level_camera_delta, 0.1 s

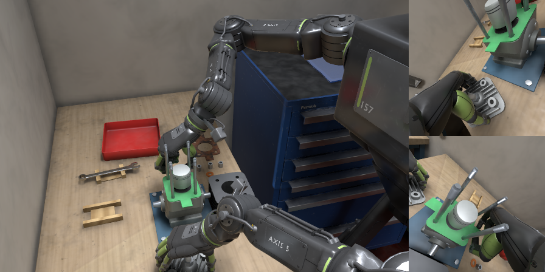R -74 619 720, 0 100 5, -97 2 -24, 8, tips 18 30 106, 18 63 108, 7 44 67, -10 42 59, -21 40 53. L -36 683 496, 0 100 -1, 96 0 -27, 83, tips 15 2 125, 21 -95 126, 4 -96 126, -12 -96 122, -27 -93 108. Base. Camera 706, 0 57 82, 100 0 0

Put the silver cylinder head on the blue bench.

R500499500500500500501t500498500i500502500m500500500r500500500l500500500 L500499500500501500485t499469500i500515501m500510500r500505501l500500500 B500500500
